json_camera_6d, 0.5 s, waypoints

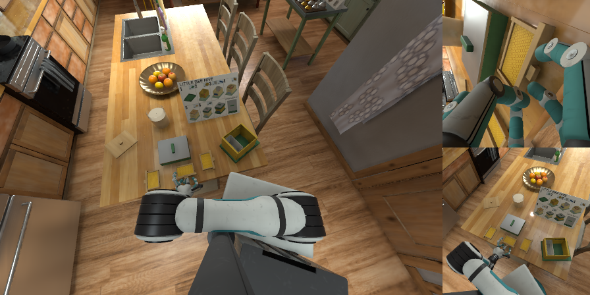R -224 197 913, -21 -50 84, -46 81 36, 24, tips 0 13 128, 46 -15 148, 14 19 147, -13 18 146, -69 -23 146. Base. Camera 967, 0 -42 -91
{"arm": {"position": [-0.224, 0.197, 0.913], "rotation": [0.862, 0.309, 0.402, -0.460, 0.810, 0.365], "gripper": 0.024, "thumb": [0.000, 0.013, 0.128], "index": [0.046, -0.015, 0.148], "middle": [0.014, 0.019, 0.147], "ring": [-0.013, 0.018, 0.146], "little": [-0.069, -0.023, 0.146]}, "base": [0.000, 0.000, 0.000]}

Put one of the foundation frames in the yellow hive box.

{"arm": {"position": [-0.224, 0.197, 0.913], "rotation": [0.862, 0.309, 0.402, -0.460, 0.810, 0.365], "gripper": 0.042, "thumb": [0.000, -0.035, 0.154], "index": [0.030, -0.010, 0.147], "middle": [0.017, 0.023, 0.147], "ring": [-0.017, 0.024, 0.146], "little": [-0.085, -0.028, 0.144]}, "base": [0.000, 0.000, 0.000]}
